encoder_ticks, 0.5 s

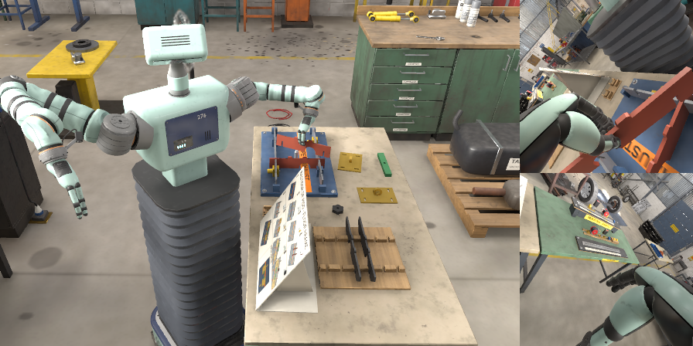R joints 73 147 -63 134 135 -62 26, 255 -428 436, 0 0 -100, 100 0 0, 81, tips 13 -10 103, 18 89 104, 3 90 105. L joints -58 37 55 103 145 -119 -60, -5 539 155, 1 -1 -100, -56 83 -1, 1, tips 12 -31 105, 18 -43 104, 4 -45 105. Torso joints 399. Base. Camera 1257 -578 1151, -67 48 -57, 58 82 0
2878,3717,1330,3570,3587,1345,2344,81,13,-10,103,18,89,104,3,90,105,1388,2470,2678,3215,3697,697,1369,1,12,-31,105,18,-43,104,4,-45,105,399,0,0,2048

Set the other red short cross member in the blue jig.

2877,3715,1329,3569,3584,1347,2344,81,13,-10,103,18,89,104,3,90,105,1392,2425,2801,2978,3727,579,1353,0,16,-53,96,16,-27,95,4,-38,102,399,0,0,2048
